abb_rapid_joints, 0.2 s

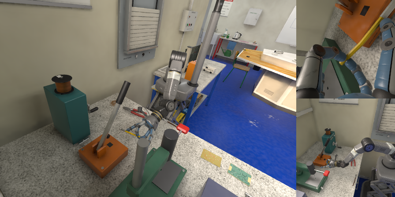R joints -23 63 81 -130 37 -15, 636 153 106, 90 -11 -42, -37 30 -88, 3, tips 0 -8 110, 76 0 122, 0 8 111, -75 0 122. Torso joints 236. Camera 1046 430 642, -72 -44 -53, -59 80 13
MoveAbsJ [-23.4,62.8,81.2,-130.0,37.2,-14.8], vmax, fine, tool0;
g_MoveTo 2.6;
Set_thumb [0.0,-8.1,110.3];
Set_index [76.0,0.0,121.7];
Set_middle [0.0,7.9,110.6];
Set_ring [-75.3,0.0,121.6];
Set_torso [235.6];

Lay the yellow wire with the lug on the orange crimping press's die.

MoveAbsJ [-22.4,64.5,79.3,-134.7,37.4,-16.8], vmax, fine, tool0;
g_MoveTo 0.0;
Set_thumb [0.0,-3.3,107.0];
Set_index [75.6,0.0,121.9];
Set_middle [0.0,0.0,105.4];
Set_ring [-75.4,0.0,121.5];
